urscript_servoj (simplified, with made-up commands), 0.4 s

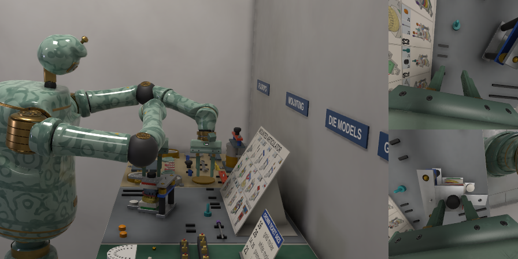R joints 91 10 -77 102 -141 129 139, 408 16 986, -1 0 -100, -100 7 1, 39. L joints 111 17 -114 65 -85 83 -79, 599 93 962, -2 -19 -98, -100 10 0, 39. Torso joints 294. Base. Camera 441 -1476 1426, 7 98 -19, 100 -7 3
right: servoj([1.5824, 0.1705, -1.3479, 1.7884, -2.4677, 2.2462, 2.4298])
right: rq_move(165)
left: servoj([1.9330, 0.2951, -1.9889, 1.1319, -1.4853, 1.4529, -1.3774])
left: rq_move(166)
set_torso([0.294])
set_base([0.000, 0.000, 0.0000])

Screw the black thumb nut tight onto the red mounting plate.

right: servoj([1.6712, 0.1862, -1.4426, 1.7904, -2.3037, 2.0926, 1.7118])
left: servoj([1.9320, 0.2946, -1.9891, 1.1312, -1.4853, 1.4525, -1.3775])
